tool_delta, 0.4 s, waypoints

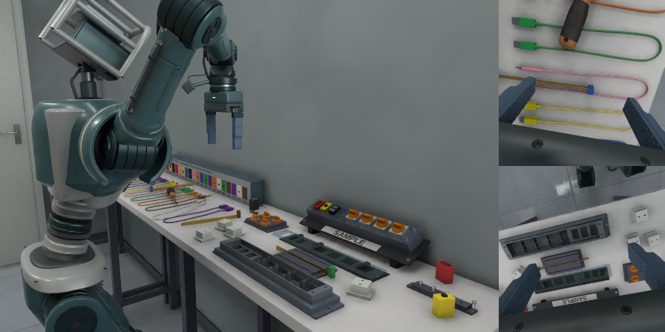R -64 117 948, 0 100 0, -56 0 83, 110. L -414 311 1703, 5 100 -4, -88 2 -47, 110. Base. Camera 1288, 0 18 98, 100 1 0

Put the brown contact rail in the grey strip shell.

R500500499 L481501495499494492500 B500500500
